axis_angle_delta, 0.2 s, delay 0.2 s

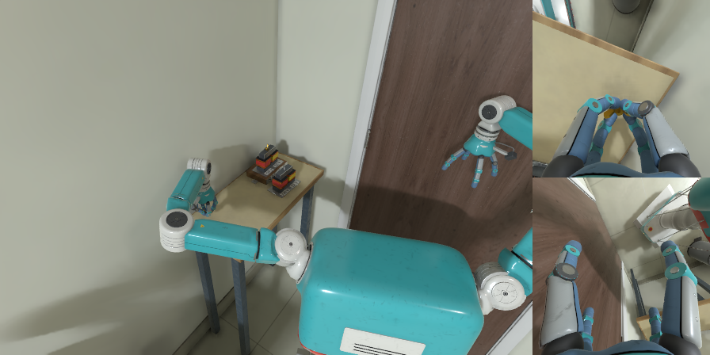R 415 -245 308, 0 0 -100, 0 100 0, 126, tips 0 -73 123, 72 0 123, 0 72 123, -72 0 123. L 295 626 45, -1 0 -100, -69 73 0, 10, tips 0 6 123, 10 0 123, 0 -17 123, -12 0 122. Base. Camera -582 185 986, 76 18 -63, 22 -97 0

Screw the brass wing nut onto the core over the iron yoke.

right position: 0.0 0.0 0.0
left position: 7.5 -6.9 3.6; gripper: 0.0; thumb: 0.0 -0.8 -0.4; index: -1.0 0.0 -0.5; middle: 0.0 1.1 -0.5; ring: 0.6 0.0 -0.3
base: 0.0 0.0 0.0
